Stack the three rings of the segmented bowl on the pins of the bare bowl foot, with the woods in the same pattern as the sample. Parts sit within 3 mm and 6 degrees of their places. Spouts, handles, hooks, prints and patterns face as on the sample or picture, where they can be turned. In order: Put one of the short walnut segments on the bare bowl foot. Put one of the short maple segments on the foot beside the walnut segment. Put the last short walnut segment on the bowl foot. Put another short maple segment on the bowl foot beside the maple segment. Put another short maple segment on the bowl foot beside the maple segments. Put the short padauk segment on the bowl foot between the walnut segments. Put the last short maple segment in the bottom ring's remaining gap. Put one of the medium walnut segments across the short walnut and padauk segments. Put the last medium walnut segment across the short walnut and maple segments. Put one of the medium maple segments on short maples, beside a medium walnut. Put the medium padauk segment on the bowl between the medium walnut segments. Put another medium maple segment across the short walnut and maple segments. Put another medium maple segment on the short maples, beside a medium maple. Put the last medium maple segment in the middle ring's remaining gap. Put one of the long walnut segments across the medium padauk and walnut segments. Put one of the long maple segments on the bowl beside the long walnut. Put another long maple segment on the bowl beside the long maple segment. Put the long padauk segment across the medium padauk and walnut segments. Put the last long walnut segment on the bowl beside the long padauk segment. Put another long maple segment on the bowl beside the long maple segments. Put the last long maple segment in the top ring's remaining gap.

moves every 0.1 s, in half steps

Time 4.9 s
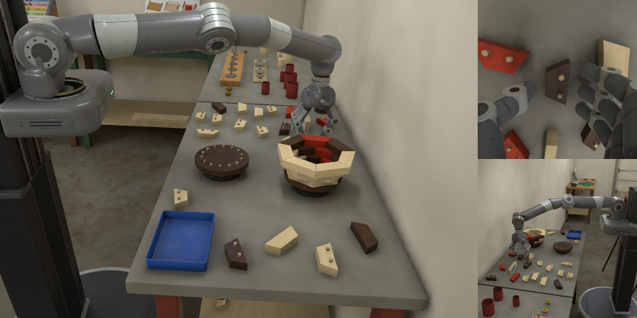C530 R567646547500600500400500498055t500460676i530538678m500538678r470538678e485552498

R500530500
R500514500
R500504500
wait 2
R501500499t500504500i500496500m500496500r500496500
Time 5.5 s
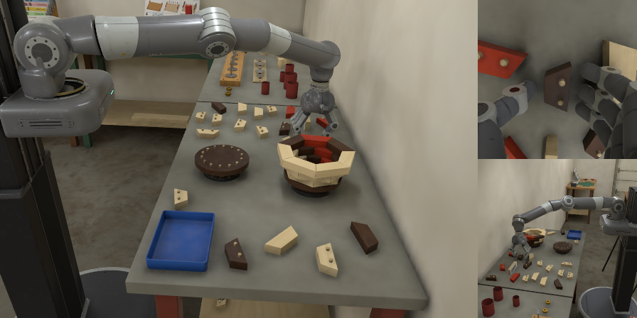C530 R567649547500600500400500498055t500460676i530538678m500538678r470538678e485554499

R501504499t500505500i500495500m500495500r500495500
Rt500505500
Rt500505500i500496500m500496500r500496500
Rt500505500i500496500m500496500r500496500
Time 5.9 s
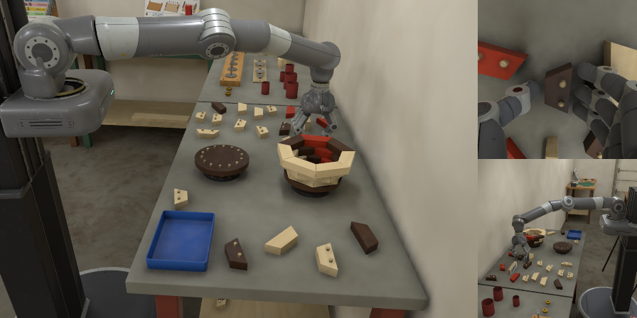C530 R567649546500600500400500498046t500464676i530533678m500533678r470533678e485555499

Rt500505500i500496500m500496500r500496500
Rt500505500i500496500m500496500r500496500
Rt500505500i500496500m500496500r500496500
Rt500505500i500496500m500496500r500496500
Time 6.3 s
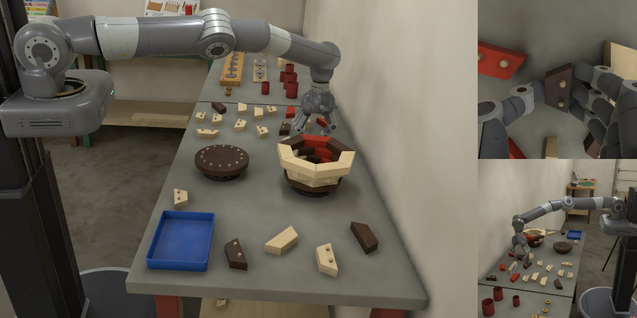C530 R567649546500600500400500498036t500470676i530529678m500529678r470529678e485555499

Rt500505500i500496500m500496500r500496500
R500498500t500502500i500496500m500496500r500496500
R499496499i500501500m500501500r500501500
R497490500t500511496i500496499m500496499r500496499
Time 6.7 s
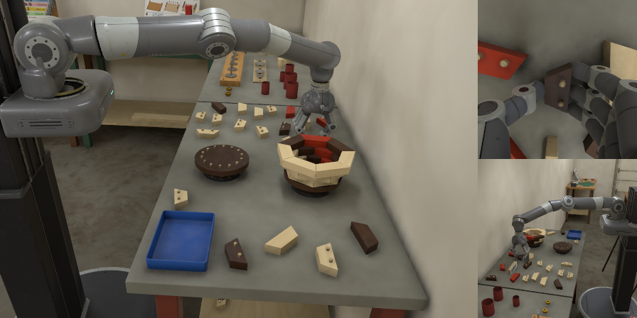C530 R567649546500600500400500498031t500471676i530526678m500526678r470526678e485554499

R496480498500502500500t500522492i500491497m500491497r500491497
R480464494500510500500t500528488i500486495m500486495r500485495e504450460
R464452485500518500500t500525489i500485495m500485495e504422441
R448454478500526500500t500525489i500484495m500484495r500484495
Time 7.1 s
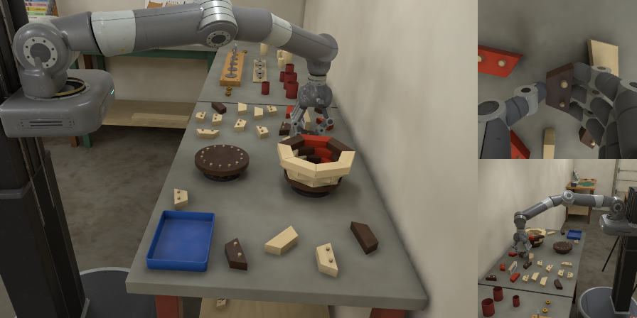C530 R563642545500600500400500505028t500475675i530526678m500526678r470526678e485543491

R437468475501532501500
R427476473501536501500
R414476466501542501500
R406476463500546503500
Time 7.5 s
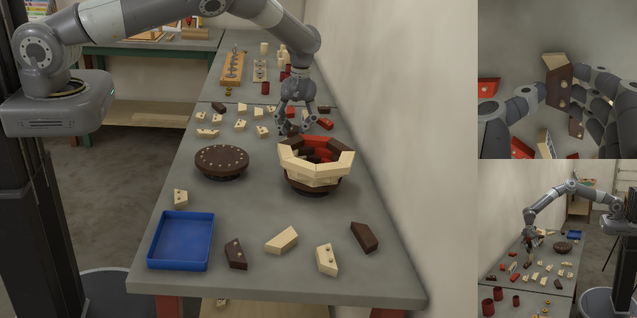C530 R547636538501600500406501533028t500475675i530526678m500526678r470526678e481523477

R403478463500548503500
R403484463500550503500
R403486463500550503500e458434465
R405488461500550503500e457438469
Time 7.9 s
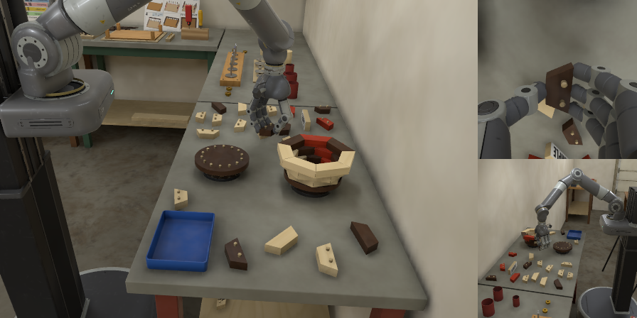C530 R526631530501600500425501566028t500475675i530526678m500526678r470526678e472506468

R403492463500548503500e454440478
R403496463500548503500e452442485
R403500463500550503500e452446490
R409500463500548503500e453452495
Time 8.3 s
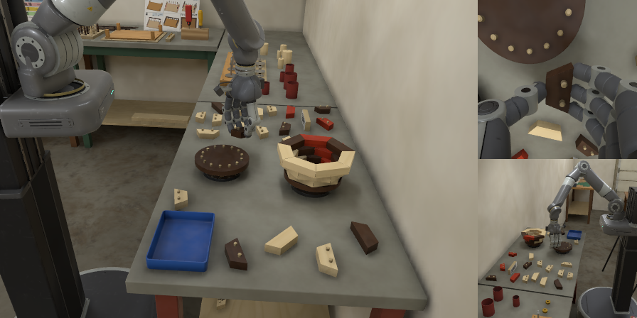C530 R504630521501600500455500589028t500475675i530526678m500526678r470526678e461492464

R414504466500544503500e458458499
R430504473499536501500e466468502
R455504482499522501500e479482504
R478502491500512503500
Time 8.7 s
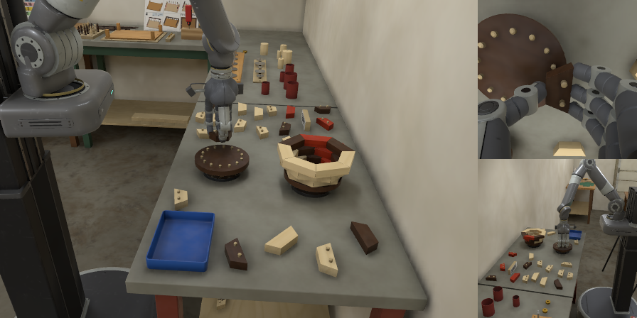C530 R489631515501600500480500598028t500475675i530526678m500526678r470526678e453484465

hold
hold
R500500500
hold
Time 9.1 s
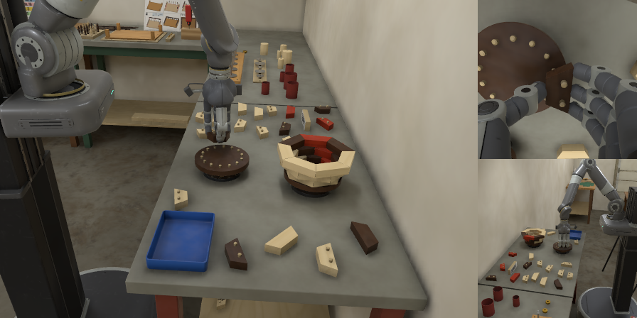C530 R488631515500600500483500598028t500475675i530526678m500526678r470526678e453484465

R500500497
R502502490506500500500
R503506486507500502500
R502512490
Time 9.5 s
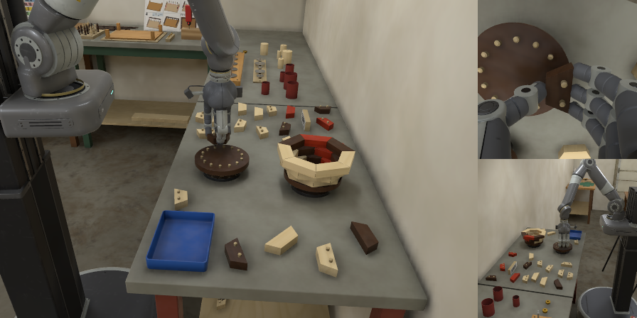C530 R488632512499600503483497598028t500475675i530526678m500526678r470526678e453485462

R501514499
R500514503
R500512500
R500510497
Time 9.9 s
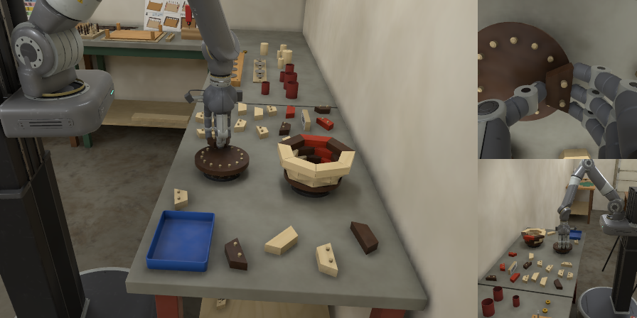C530 R488635513499600503482497598028t500475675i530526678m500526678r470526678e455487462

R500512500
R499514501
R500514500
R500514500
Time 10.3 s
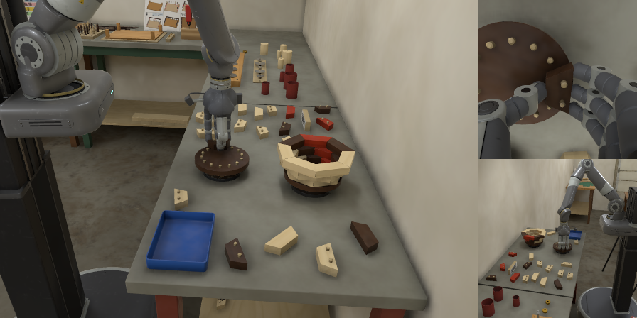C530 R488637513499600503483497598028t500475675i530526677m500526677r470526677e456488463

R500512500
R500512500
Rt500524490
R500506500t500526489i500486496m500486496r500486496
R500502500
hold
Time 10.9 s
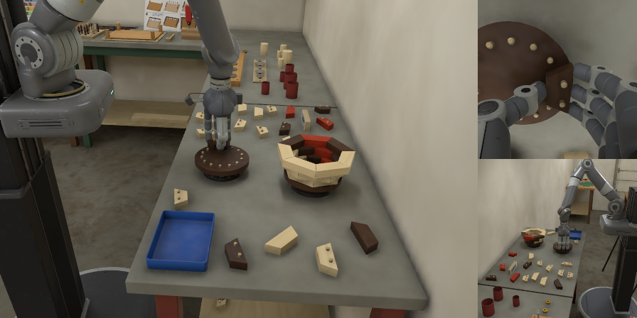C530 R488637513499600503483497598028t500475675i530526677m500526677r470526677e456488463

hold
R500502500t500515495i500492498m500492498r500492498
R500500500t500501500i500499500m500499500r500499500
Rt500499500i500501500m500501500r500501500
R500496500t500498500i500503500m500503500r500503500
R499490501500502500500t500497500i500504500m500504500r500504500
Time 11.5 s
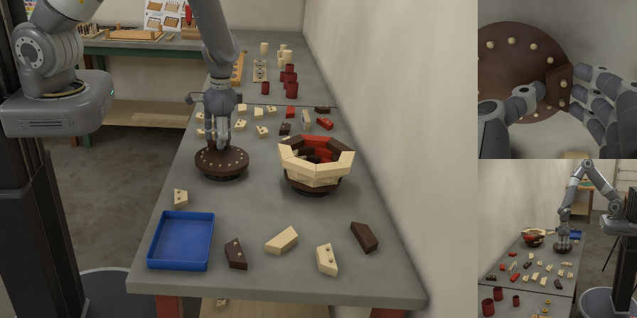C530 R488636513499600503483497598033t500472675i530528678m500528678r470529678e456487463

R498482507500506500500t500493500i500506500m500506500r500506500
R492468524500516500500t500492500i500504500m500504500r500504500
R486462546500528500500t500493500
R480470569500544500500t500497500
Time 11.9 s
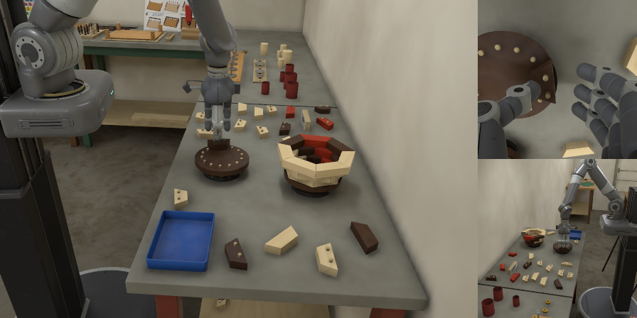C530 R486630520500600503500497600045t500465676i530533678m500533678r470533678e452483466

R477484586500554500500
R474496594500560500500
R472504598503562500500
R472506598503562500500
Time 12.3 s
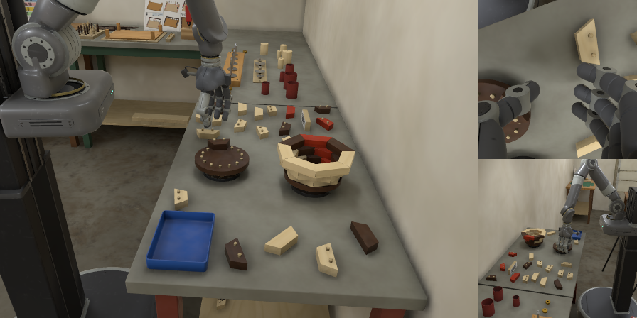C530 R480629541501600504545496589045t500464676i530533678m500533678r470533678e450482483

R471506597501562499500
R471508597501562499500e491512578
R472508598501562499500
R475512596501562499500
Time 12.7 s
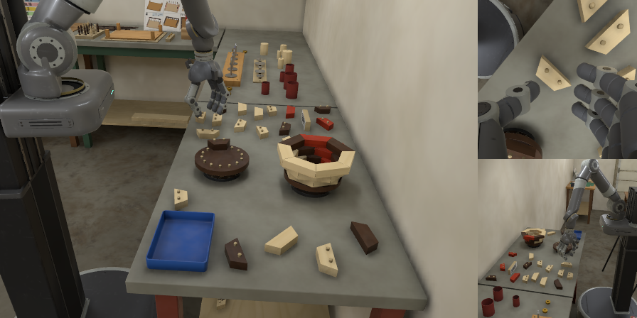C530 R474631563504600503581496558045t500464676i530533678m500533678r470533678e448485501

R472514596501562499500
R471516597501560499500
R473518593501560499500
R476520584501556499500
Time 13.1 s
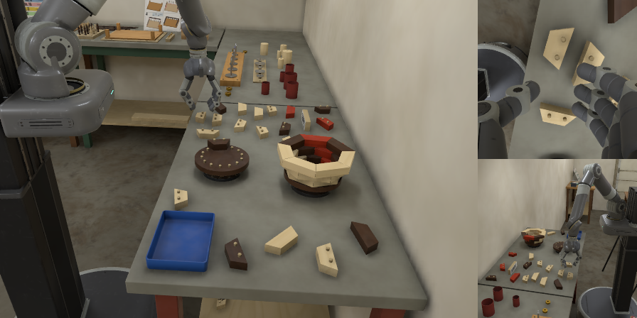C530 R468635584505600501599495515045t500464676i530533678m500533678r470533678e443491519

R479520576501548499500
R486514552501532499500
R491508528500518500500
R497502511500508500500
